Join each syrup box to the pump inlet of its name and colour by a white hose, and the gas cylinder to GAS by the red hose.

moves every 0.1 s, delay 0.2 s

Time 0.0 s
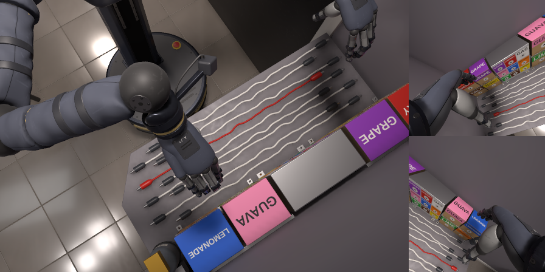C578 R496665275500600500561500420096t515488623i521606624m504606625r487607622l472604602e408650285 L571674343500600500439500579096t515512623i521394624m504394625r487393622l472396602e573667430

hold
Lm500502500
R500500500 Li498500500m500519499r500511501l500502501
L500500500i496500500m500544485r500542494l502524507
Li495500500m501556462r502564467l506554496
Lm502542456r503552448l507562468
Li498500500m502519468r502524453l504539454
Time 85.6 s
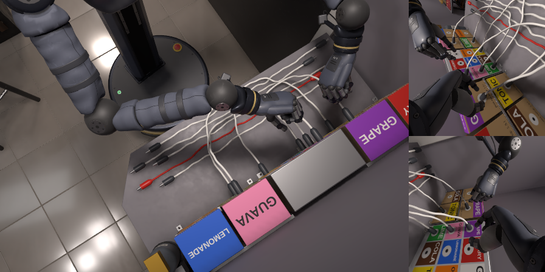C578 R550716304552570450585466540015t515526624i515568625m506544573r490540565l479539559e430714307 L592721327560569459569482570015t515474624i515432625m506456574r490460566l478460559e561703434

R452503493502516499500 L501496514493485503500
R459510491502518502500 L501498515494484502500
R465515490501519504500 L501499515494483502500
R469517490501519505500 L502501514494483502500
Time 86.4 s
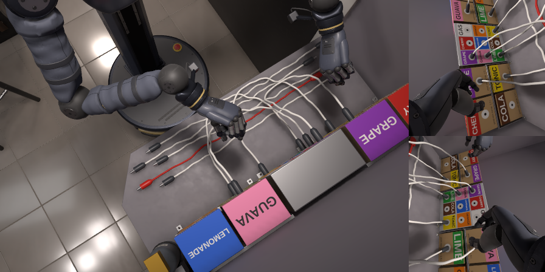C578 R514724295517574435595470491015t515526624i515568625m506544574r490540566l479539559e410728323 L594720340571567478528502596015t515474624i515433625m506456574r490460566l478460559e551713446

R471518489501518506500 L507516516499483501500e478519498
R471517489501519506500 L508521516500482501500e479517497
R471518489501519506500 L509522516500482500500
R472518489501518506500 L509523516500482500500
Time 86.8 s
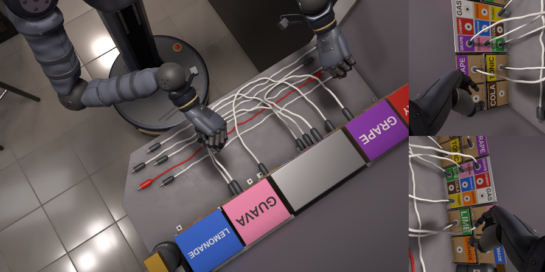C578 R500732290493575435591478465015t515526624i515568625m506544574r490540566l479539559e408731330 L597727348573569495502505600015t515474624i515433625m506456574r490460566l478460559e542720446

R471517488501518506500 L509523516500483501500
R471518487501519506500e498502506 L510523516500483501500
R471518487501518505500 L510523516500482500500
R471518488501518505500 L510523516500482500500
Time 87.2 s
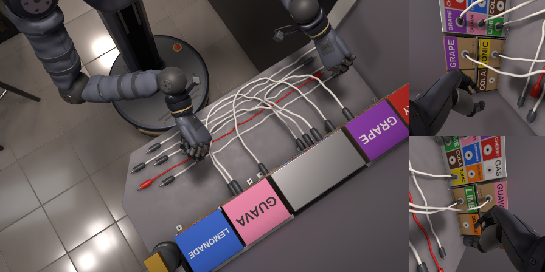C578 R486740285469575442579486440015t515526624i515568625m506544574r490540566l479539559e407733334 L601737356570570513476506597015t515474624i515433625m506456574r490460566l478460559e534726443

R471520487501518506500 L510526515500483501500
R472524486501518506500 L511531514500483501500
R480530486500515505500 L511536508500486500500
R490537487500509503500 L509538500500492500500
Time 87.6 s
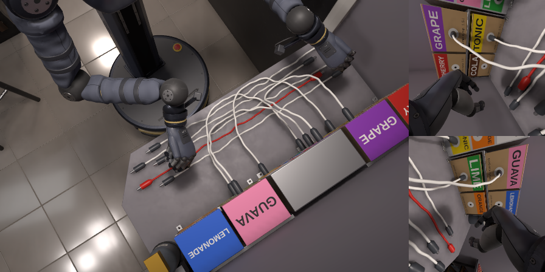C578 R473749279449572454561493421015t515526624i515568625m506544574r490540566l479539559e407734337 L605749364564571531451505587015t515474624i515433625m506456574r490460566l478460559e526730438

R498536489500504501500 L507534496
R502529492 L504527495
R503518496500500500500 L502516496500500500500
L501506498
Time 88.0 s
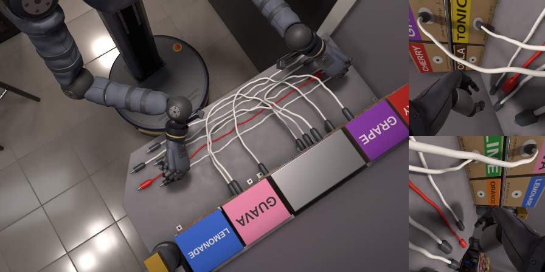C578 R471764275442571459554495416015t515526624i515568625m506544574r490540566l479539559e408734338 L608764363561571536445505583015t515474624i515433625m506456574r490460566l478460559e523732434

hold
hold
hold
R500500500
hold
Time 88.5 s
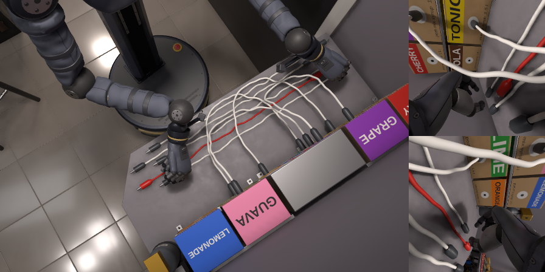C578 R471766274443571459554495416015t515526624i515568625m506544574r490540566l479539559e409734338 L609765363561571536445505583015t515474624i515433625m506456574r490460566l478460559e523732433

L500500501
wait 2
R501500500 L500500500
R502503499 L500503499
R503507498 L501507497
R503510496e502499495 L502511495500501500500
R504513495e501497489 L502514495
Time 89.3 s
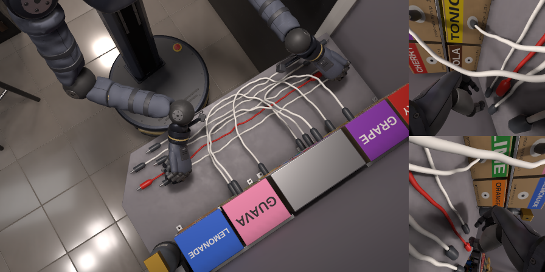C578 R472767274442571459554495416015t515526624i515568625m506544574r490540566l479539559e409734338 L609767362561571536445505583015t515474624i515433625m506456574r490460566l478460559e523732432

R503515496e500496487 L501515497
R502515498e500497492 L501514498
R501511500 L500512499
R500508501 L500508500
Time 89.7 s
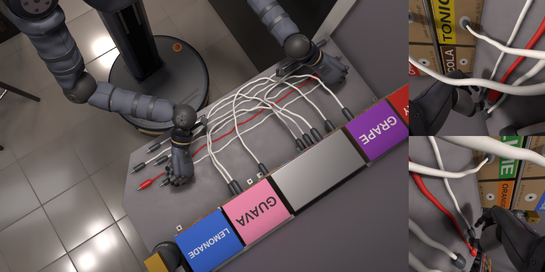C578 R473773272443571459554495416015t515526624i515568625m506544574r490540566l479539559e410733334 L609773361561571535446505584015t515474624i515433625m506456574r490460566l478460559e523732430

L500504500
hold
R499503499t504499500 Lt503501501
hold
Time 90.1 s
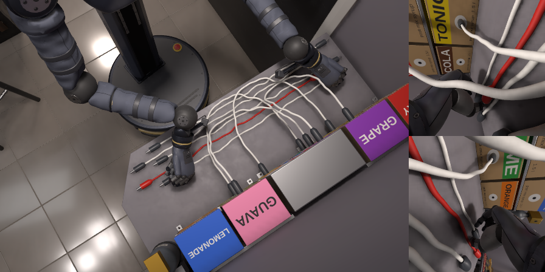C578 R473774273443571459554495416014t512527624i515568625m506544574r490540566l479539559e411733334 L609775361561571535446505584014t513473624i515433625m506456574r490460566l478460559e523732430

Rt504504500i500497500 Lt503497500i500504500
Rt503504500i500496500 Lt502495500i500505500
Ri500496500 Lt502494500i500505500
Rt503504500i500496500 Li500505500
Rt503504500i500496500 Lt503495500i501505500
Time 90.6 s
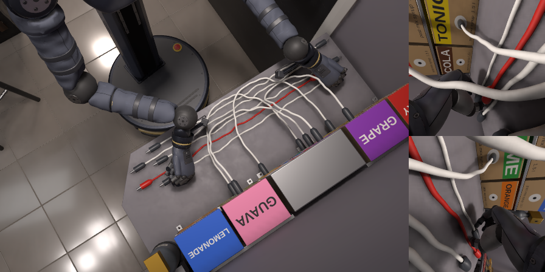C578 R473775273442571459554495416012t512528624i515565625m506544574r490540566l479539559e411733334 L609775361561571535446505584011t513472624i515436625m506456574r490460566l478460559e523732430

Rt503505500i500496500 Lt503494500i501506500
Ri501495500 Lt503498499i501503499
Rt503504500i501495500 Lt503489497i502511496m500500498r500500499l501500499
Rt502501500i500498499 Lt504480493i503520492m500500497r500500497l501500497
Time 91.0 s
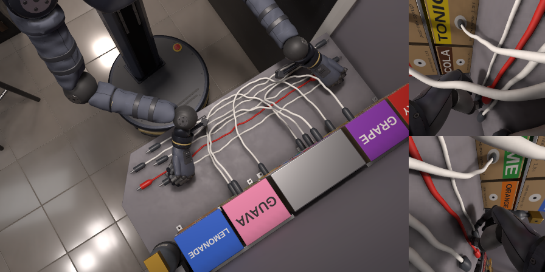C578 R473775272443571459554495416007t513530624i515562626m506544574r490540566l479539559e411733334 L610775361562570535446505584006t513468625i515439626m506456574r490460566l478460559e523732430

Rt503510497i502489496m500500498r500500499l500500499 L500502500500500500500t504474490i504525489
Rt504519493i503481492m500500497r500500497l500500497 Lm500500497r500500497
Rt505526490i505476489l501500497 L499502500m500500497r500500497l501500498
R499501501m500500497r500500497 L498502501t505475490i502524489m500500497l501499498
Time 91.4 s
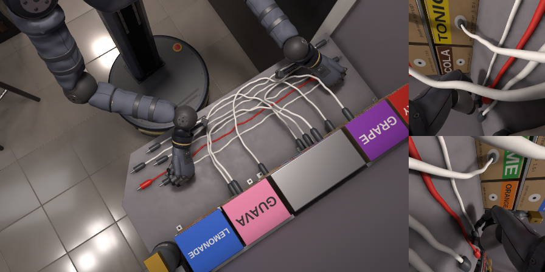C578 R473775272443571459554494416005t513531624i516560625m506544574r490540565l479539559e410733334 L610774361562570535446506584004t513467624i517441625m506456572r490460563l479460557e523732430

R498491505t504523491m500500497r500500497l501501497 L494492504m500500497r500500497l500500498
R496479510500499500500m500500497 L490479509t507476491m500500497r500500497l500500498
R492468516t503517495i503483494m500500497r500500497 L486464517501501500500t508479493i502522491m500500497l500500498
R487463523500499501500t503510498i502490497m500500497r500500497l500500498 L482458525501502500500t507486496i500514495m500500497r500499497l500499498
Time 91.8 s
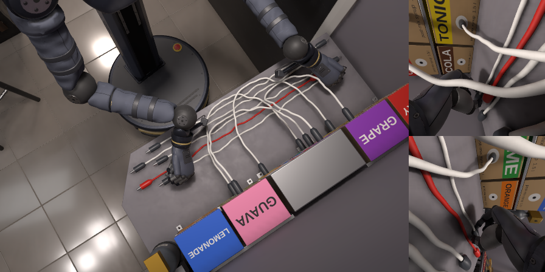C578 R473772274443571459554495416004t513533624i516559625m506544570r490540562l479540555e408733334 L608772362562570535446505584003t511466624i518441625m506456568r490460560l479460555e522732433

R484464528500498501500t503511497i502488496m500500497l500500498 L478461532501503500500t506488497i499513496m500500497l500499498
R483468531500497502500t503514496i503485495m500500497r500501497l500500498 L476468536502504500500t505485495i499516494
R481475534501496502500t502517494i503483493m500500497l500501498e479501508 L472476539502505499500t503482494i503518493m500499498r500499499l500499499
R480481538501496502500t501519493i503481492m500500497e479502518 L468482540503506499500t502479493i504520492l500499499
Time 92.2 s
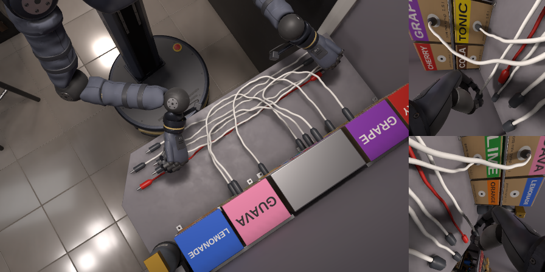C578 R467757284444571457557495418005t515532624i516559625m507544566r490540558l479540553e401734338 L600755373563570533449505586005t516467624i515440626m506456564r490459557l478459552e519732449

R480484539500494503500t502522492i503478491m500501498r499501499e481505536 L461485530504509499500t501477491i504523490r500498499
R483483535501492504500t502524491i503477490r499502499l500501499e483504537 L457485514506512499500t501475490i504525489
R492480516501489506500i504477490e490500513 L456487493507514499500
R504478496501486507500t502517494i501483493m500500499 L458488474507516499500t505476491i498525488
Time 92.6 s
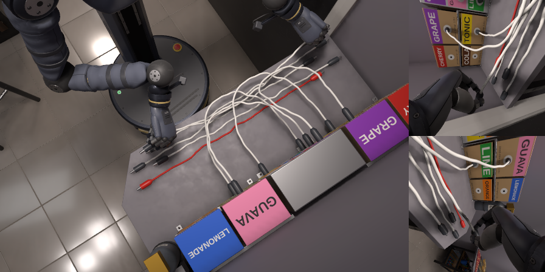C578 R459748300445569453564498423004t514532624i516559625m507545563r490541557l479541551e392735349 L584747386568568529460501592004t515466624i522441626m506455563r490458556l478458551e512728468

R512479480502485507500t505514496i497486495r500501499 L460490464508517499500t509476491
R515479474502485506500t507510498i499490497 L461490463508517498500
R516478473501485506500t507512496i502489496r500501500 L460490466507517498500
R516477475501485506500t504515496i502486495 L460489467507518499500
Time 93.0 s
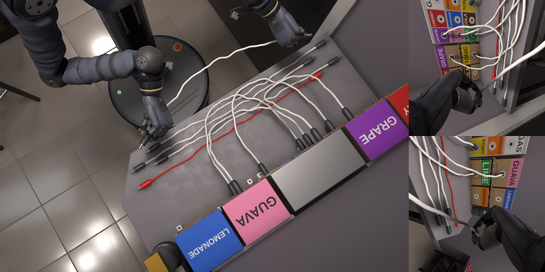C578 R461739297450565443578506438005t512532624i516559625m507545562r490543556l478542550e393734342 L567742375575563519483491598004t512466624i518441626m506455563r490457556l478458551e514729463

R515478475501485506500t502517494i503483493 L461489467507518499500
R515480474502485506500t502520493i503481492 L463489466507517499500
R513486475502485506500t502522492i504479491 L467492465507517499500
R512493478502484505500t503525491i504477490 L473495466507518499500t505478492i502521491
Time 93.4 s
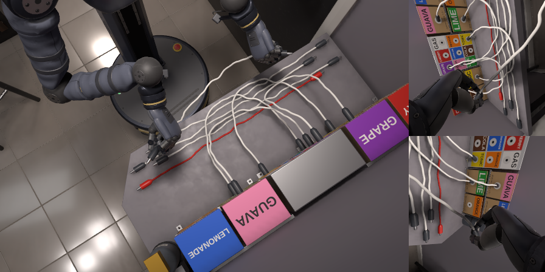C578 R468729286458561433589515457005t515532624i516559625m507545562r490543556l478542550e398730329 L550737359580560505509480598004t514467624i518441626m506455563r490457556l478458551e517732450

R510501482501484505500 L478497467507518499500t504486496i500514495
R508508485501485506500 L482498468507517499500t505484494i499517493
R506514487501485506500 L484500468507517499500t505481493i497520491
R506519487502485506500t506521492i501479491 L485500467507518499500t505478492i502521491
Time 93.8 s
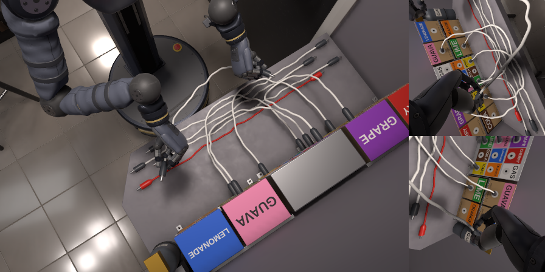C578 R474727276469560426595524479004t513533624i519559625m507545562r490543556l478542550e396726321 L538735344581558490533469589004t514467624i520440626m506455563r490457556l478458551e521733436

R505522487502485506500t507523491i501476489 L485500467507518499500t503475490i504522490
R505522488502484506500 L485500468507517499500t503474490i505523490
R506522489501484506500t508522491 L485500468507517499500t502474490i502524489
R506522488501484506500t510523491i501477489 L486500466507518499500i501524489
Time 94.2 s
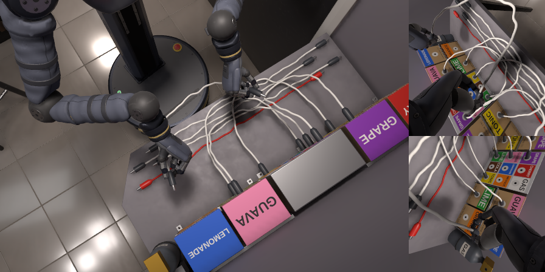C578 R477736270480559422594534502002t511535623i522558626m507545562r490543556l478542550e390722316 L532735329577558476554459574004t516467624i520441626m506455563r490457556l478458551e526730422

R506524487502485506500 L491503461506517499500e519481465
R506525486502485506500 L499507456505515499500e519478464
R508528483502485506500t503525490i504478490 L512512455504509500500
R510531480502485505500 L520516456502504501500
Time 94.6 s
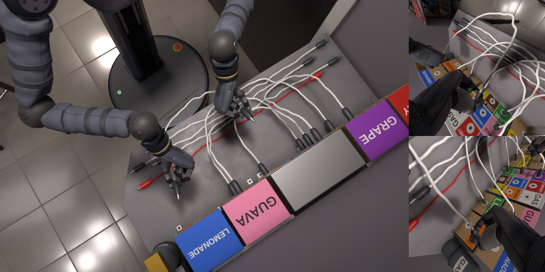C578 R480746265493559420587542524004t518532624i516558625m507545562r490543556l478542550e388718311 L527736312571560463569451553005t516467624i516441625m506455562r490457556l478458551e532723407

R511531479501487504500 L523517460500502501500
R511529481501490504500t501524490i501477489 L522515465
R510523485501493503500 L519512472
R507517488500495502500 L514509480
